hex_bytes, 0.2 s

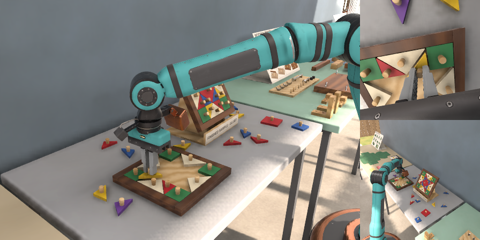R -79 474 779, 1 100 0, -81 1 58, 11. Base. Camera 526, 0 39 92, 100 -1 0

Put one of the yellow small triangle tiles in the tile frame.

82A813841800800800FFF800800800
